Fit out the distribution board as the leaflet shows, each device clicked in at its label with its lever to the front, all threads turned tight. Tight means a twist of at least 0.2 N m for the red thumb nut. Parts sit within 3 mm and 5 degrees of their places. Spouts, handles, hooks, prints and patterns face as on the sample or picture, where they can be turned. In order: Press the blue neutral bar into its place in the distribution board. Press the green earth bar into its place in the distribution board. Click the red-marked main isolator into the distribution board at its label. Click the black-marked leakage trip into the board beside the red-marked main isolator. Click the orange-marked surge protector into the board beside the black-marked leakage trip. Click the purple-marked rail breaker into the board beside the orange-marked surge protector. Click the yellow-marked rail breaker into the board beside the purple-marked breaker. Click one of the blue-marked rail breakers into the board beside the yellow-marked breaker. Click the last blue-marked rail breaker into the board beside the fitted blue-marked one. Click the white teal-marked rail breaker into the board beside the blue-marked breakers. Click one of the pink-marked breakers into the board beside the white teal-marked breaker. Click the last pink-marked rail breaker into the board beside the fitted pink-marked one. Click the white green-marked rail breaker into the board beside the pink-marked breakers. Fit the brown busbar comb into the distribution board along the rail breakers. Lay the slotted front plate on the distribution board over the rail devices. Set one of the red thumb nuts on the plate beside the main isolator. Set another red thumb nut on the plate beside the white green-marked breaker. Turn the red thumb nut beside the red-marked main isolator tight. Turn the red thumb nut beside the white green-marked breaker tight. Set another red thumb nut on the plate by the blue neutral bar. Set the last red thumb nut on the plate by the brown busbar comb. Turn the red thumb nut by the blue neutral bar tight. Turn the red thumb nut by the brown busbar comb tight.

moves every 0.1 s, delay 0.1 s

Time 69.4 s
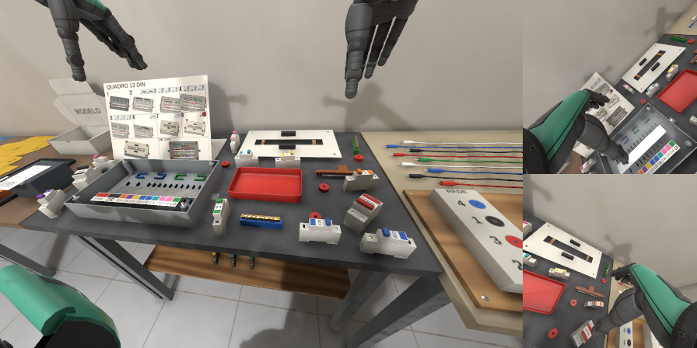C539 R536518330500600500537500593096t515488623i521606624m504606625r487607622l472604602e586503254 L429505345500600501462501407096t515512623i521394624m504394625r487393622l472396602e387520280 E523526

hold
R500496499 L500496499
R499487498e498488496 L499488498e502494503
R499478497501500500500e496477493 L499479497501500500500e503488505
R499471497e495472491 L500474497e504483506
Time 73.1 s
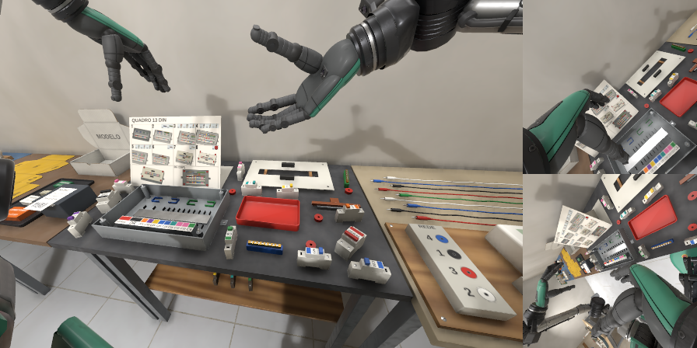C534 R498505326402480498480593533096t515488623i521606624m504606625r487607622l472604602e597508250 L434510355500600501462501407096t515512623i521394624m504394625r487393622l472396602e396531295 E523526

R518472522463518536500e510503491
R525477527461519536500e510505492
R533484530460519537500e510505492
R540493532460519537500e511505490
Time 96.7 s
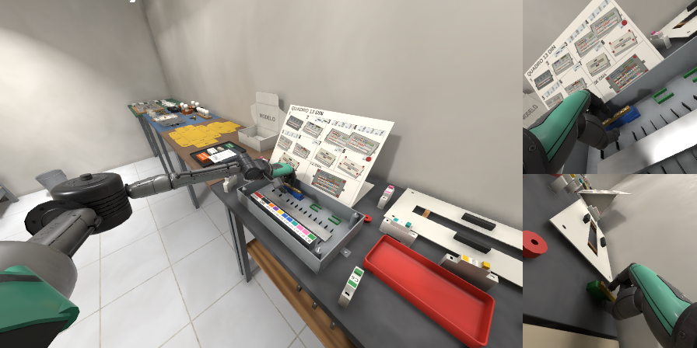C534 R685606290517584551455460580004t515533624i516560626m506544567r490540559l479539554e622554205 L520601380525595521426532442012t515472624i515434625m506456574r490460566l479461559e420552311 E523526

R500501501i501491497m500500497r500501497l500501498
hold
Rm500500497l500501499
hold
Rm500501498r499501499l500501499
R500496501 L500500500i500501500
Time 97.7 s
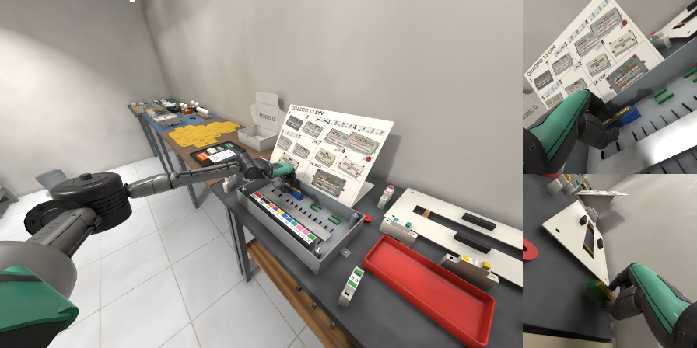C534 R684601290517584551455460580005t515533624i516560626m507545563r490542556l478541551e623552201 L520600380524595521425532442008t515469623i516437625m506456573r490460565l479461558e419552311 E523526

R464459512499506500500 L499481499500501500500t500505501i499495501m500500502r500500502l500500502
R453471516499507500500 L494474498500505501500t500511501i499488502r500500502
R445486519499508500500 L487468493498514502500t500516501i499484502l500500503
R445495520500508500500 L481468488498523503500t500518501i500483501m500500502r500500501
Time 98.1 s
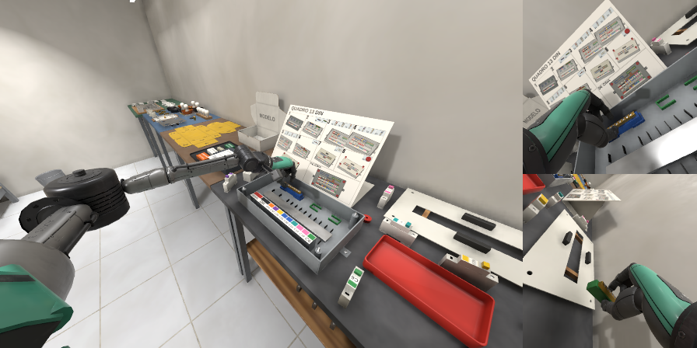C534 R671584295523585548462462584005t515533624i516560626m507545563r490543556l479541551e622543186 L519593379524595520423531444008t515470624i515436625m506457573r490460565l479461558e418549311 E523526

R450498518500507500500 L476479483498530504500m500500501r500500501l500500501
R455499516499507500500 L474490480498534505500t500507500
R457499516499506500500 L473494479498535505500
R458499516500506501500 L473497479499535505500
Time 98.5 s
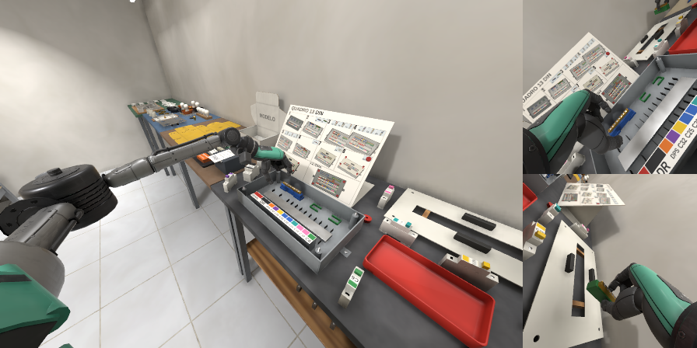C534 R650583302529585544472464589005t515533624i516560626m507545563r490543556l479541551e621539180 L510584372523597508406525478033t515487625i515420626m506457574r490460566l479461560e414547309 E523526

R458499515500507501500 L473499479499536506500e508496504
R454499516499508500500 L470499476500540507500
R450499519499508499500 L466498473502544507500
R446499521499509499500 L463500471503547507500
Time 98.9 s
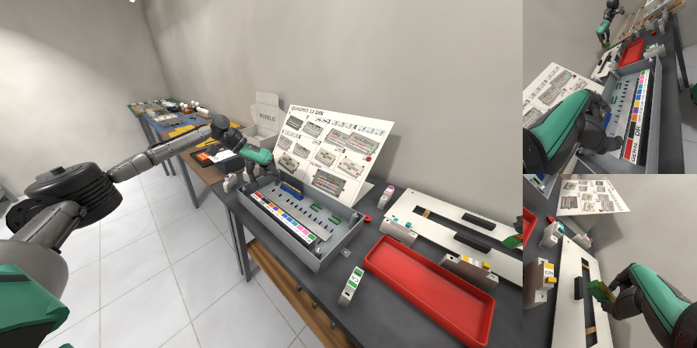C534 R631583308532586540481465592005t515533624i516560626m507545563r490543556l479541551e621541183 L497583363516599497406516530034t515487624i515420626m506457574r490460566l479461560e417547311 E523526

R445498521499510500500e504522538 L462500470504549507500
R444498521499510500500e502523545 L463499471505548506500
R444498521499510500500e498525553 L465499472505544506500
R443499520499510500500e492527559 L471500477504535504500
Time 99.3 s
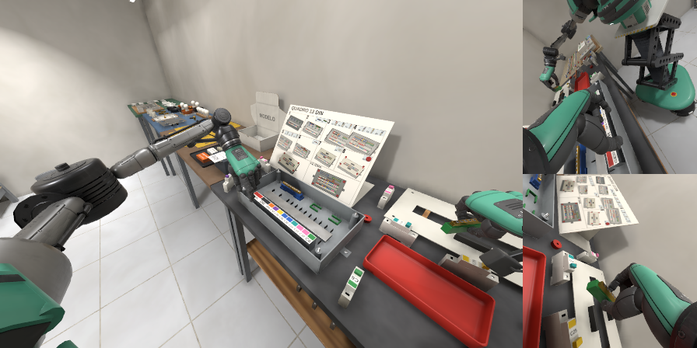C534 R608583317538586533493467594005t515533624i516560626m507545563r490543556l479541551e623550198 L482582350505600498447505584034t515487624i515420626m506457574r490460566l479461560e418545311 E523526

R443499520499509499500e485525563 L480500484503524503500
R444499521499509499500e477522565 L489500492501513502500
R444499521499510500500e470518566 L495500497500505501500
R445500520498509500500e465513562 L499501500
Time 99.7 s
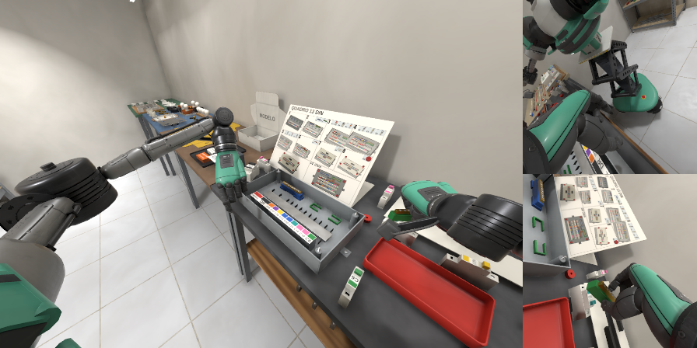C534 R584582325542587527506468594005t515533624i516560626m507545563r490543556l479541551e617561225 L473582343501600502482498598034t515487624i515420626m506457574r490460566l479461560e415544310 E523526

R448499518499508500500e462508556
R458499514499506500500e467504542
R471499509499504500500e475502527
R486499505500502500500e486500514
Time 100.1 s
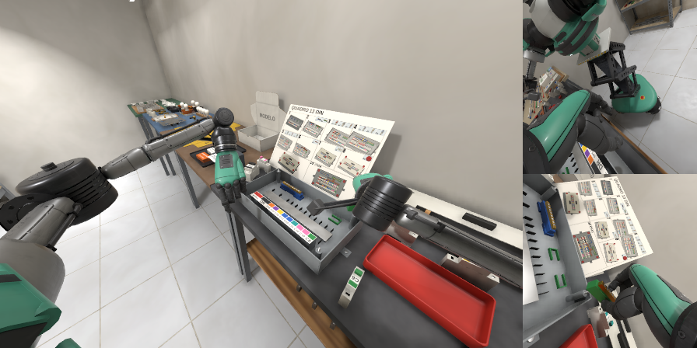C534 R562582332545587519518470594005t515533624i516560626m507545563r490543556l479541551e602564247 L472582343500600502483499598034t515487624i515420626m506457574r490460566l479461560e415544310 E523526

R496500501
hold
R500499500500500500500
hold
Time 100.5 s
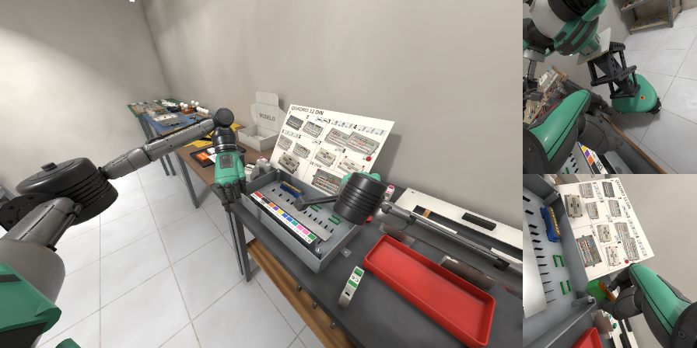C534 R559582334545587518520470593005t515533624i516560626m507545563r490543556l479541551e599565251 L472582343500600502483498598034t515487624i515420626m506457574r490460566l479461560e415544310 E523526

hold
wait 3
R500499499
hold
hold
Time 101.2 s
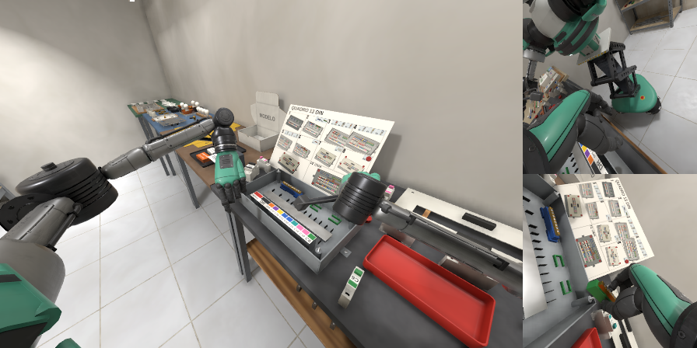C534 R558582334545587518520470593005t515533624i516560626m507545563r490543556l479541551e599565251 L472582343500600502482498598034t515487624i515420626m506457574r490460566l479461560e415544310 E523526

E499500
E486505
E458516
Rt502510497l500501500 E426528
E402537
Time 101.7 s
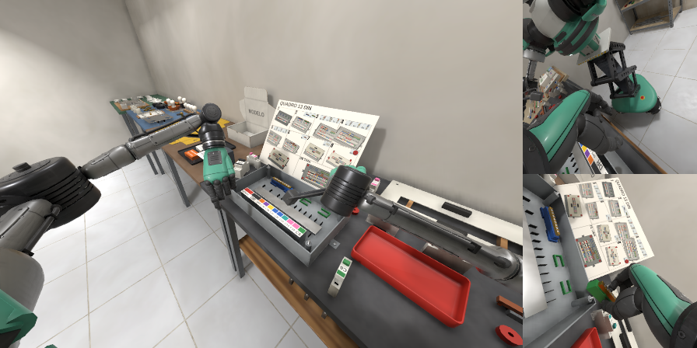C536 R548581339543587522511470595005t515533624i516560626m507545563r490543556l478541551e596564260 L462581340500600502473498596034t515487624i515420626m506457574r490460566l479461560e408543302 E518528

E397539
E413533
E446521
hold
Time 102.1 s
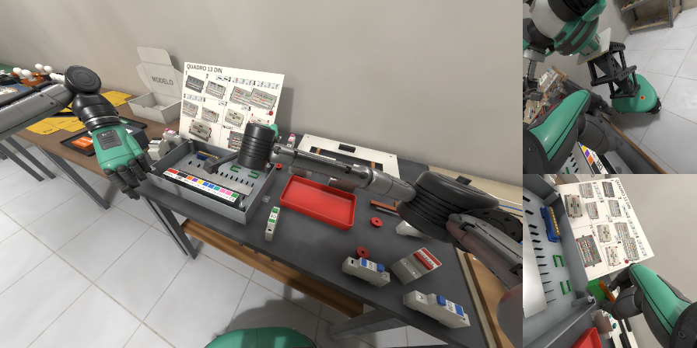C545 R500577350531587537473470592005t517533624i516560626m507545563r490543556l478542551e575560296 L420578317499600501438498578034t515487624i515420626m506457574r490460566l479461560e386540261 E494537

hold
hold
Rt499510497
hold
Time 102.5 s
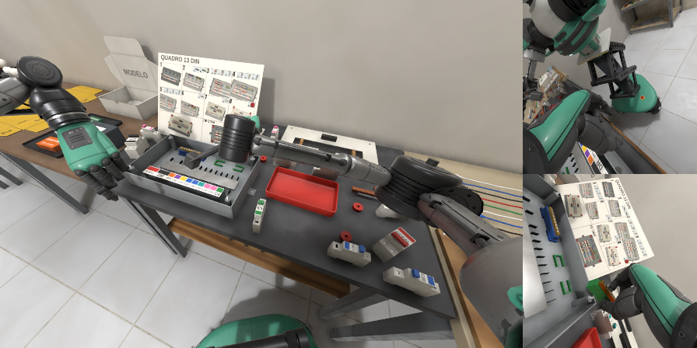C546 R494577350529587539468470590005t517533624i516560626m507545563r490543556l478542551e571560301 L416577313499600501434498575034t515487624i515420626m506457574r490460566l479461560e384539255 E491538

hold
hold
B500505497
B501512490
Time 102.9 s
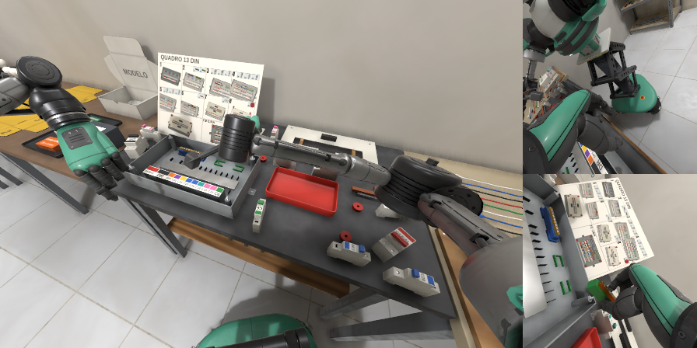C546 R494577350529587539468470590005t516533624i516560626m507545563r490543556l478542551e571560301 L415577313499600501434498575034t515487624i515420626m506457574r490460566l479461560e384539255 E491538

B503521483
B504528477
B505536471
B506542465
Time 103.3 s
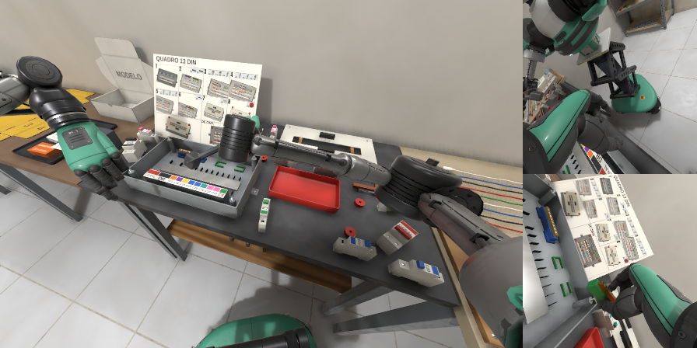C546 R494577350529587539468470590005t516533624i516560626m507545563r490543556l478542551e572560301 L415577313499600501434498575034t515487624i515420626m506457574r490460566l479461560e385539254 E491538

B508548460
B509553456
R499500500 B509558452
B510562449
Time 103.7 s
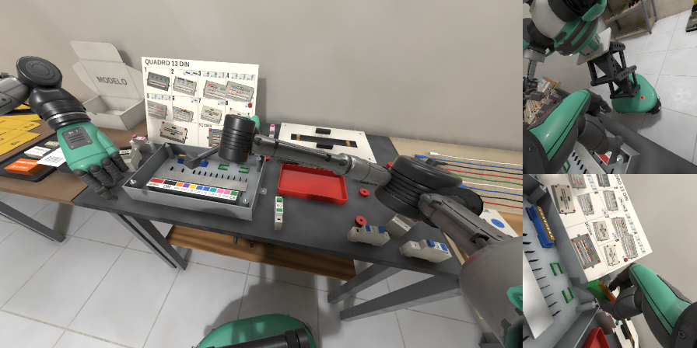C546 R494577350529587539468470590005t516533624i516560626m507545563r490543556l478542551e571560301 L415577313499600501434498575034t515487624i515420626m506457574r490460566l479461560e384539255 E491538

B511564447
B511565446
B511565445
B511565445
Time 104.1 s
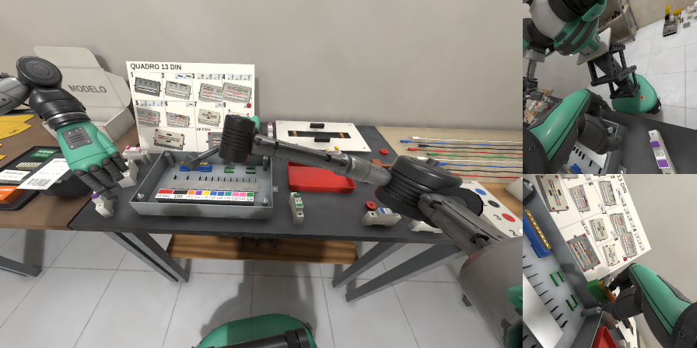C546 R494577350529587539468470590005t516533624i516560626m507545563r490543556l478542551e573560302 L415577313499600501434498575034t515487624i515420626m506457574r490460566l479461560e387539253 E491538

B510564447
B510561450
B509557453
B508553456
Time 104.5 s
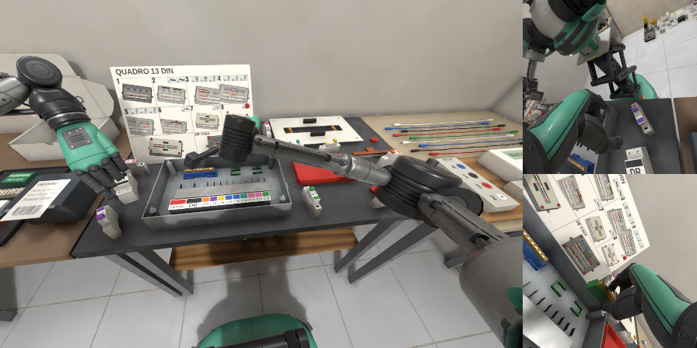C546 R494577350529587539468470590005t516533624i516560626m507545563r490543556l478542551e573560302 L416577313499600502434498575034t515487624i515420626m506457574r490460566l479461560e387540253 E491538

B507548460
B507542465
B505535471
B504527477
